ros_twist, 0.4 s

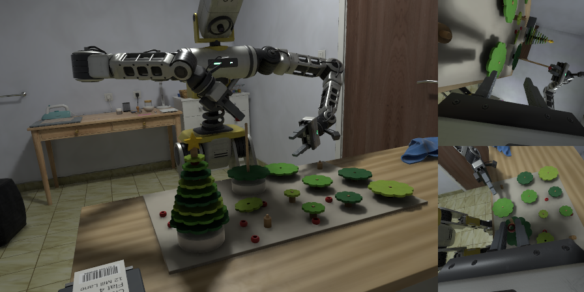R 401 -84 241, 0 71 -71, 100 0 0, 18. L 322 164 98, 33 -90 -27, 9 -26 96, 58. Base. Camera 1219 -460 377, -91 34 -24, 37 93 -6

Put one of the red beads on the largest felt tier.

right_twist: {linear: {x: 0.001, y: 0.057, z: -0.009}, angular: {x: 0.00, y: 0.00, z: 0.00}}
right_gripper: {position: 0.010}
left_twist: {linear: {x: 0.000, y: 0.000, z: -0.058}, angular: {x: 0.00, y: 0.00, z: 0.00}}
left_gripper: {position: 0.058}
cmd_vel: {linear: {x: 0.000, y: 0.000}, angular: {z: 0.000}}
